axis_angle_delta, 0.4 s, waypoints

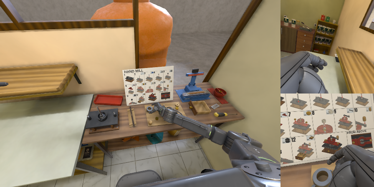R 533 -159 71, 32 59 -74, 88 -48 0, 43, tips 12 1 105, 12 77 106, 6 36 62, -8 33 56, -18 33 50. L 398 420 482, 79 25 -56, 30 -95 0, 81, tips 13 10 103, 18 -89 104, 3 -89 105, -11 -90 102, -24 -88 86. Base. Head -9 46. Camera 132 -12 668, 69 -10 -72, -15 -99 0

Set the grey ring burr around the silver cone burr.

right position: 2.3 0.1 -2.6; gripper: 4.3; thumb: 0.0 0.0 0.0; index: 0.0 0.0 0.0; middle: 0.0 0.0 -0.1; ring: 0.0 0.0 -0.1; little: 0.0 0.0 0.0
left position: 0.0 0.0 0.0
base: 0.0 0.0 0.0
head: 0.8 0.0
